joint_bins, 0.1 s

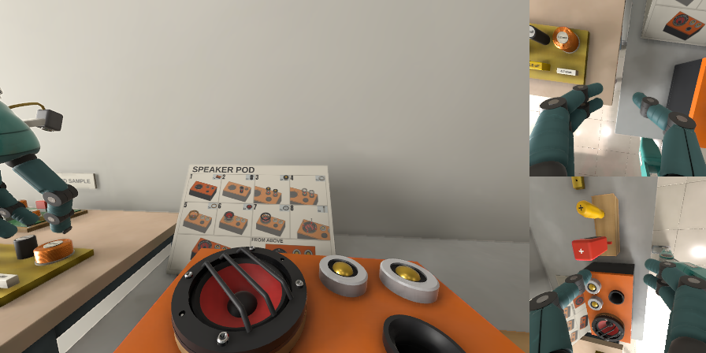R joints 77 105 -41 144 -71 88 63, 291 -296 283, 22 -4 -98, -98 -1 -22, 72, tips 0 -45 145, 12 44 147, -12 44 147. L joints 67 95 -52 133 -97 79 -27, 389 326 199, 29 6 -95, 8 -100 -4, 40, tips 0 29 146, 12 -28 147, -12 -28 147. Torso joints 478. Base. Camera 200 9 291, 98 9 -15, 10 -100 0

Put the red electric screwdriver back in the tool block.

done
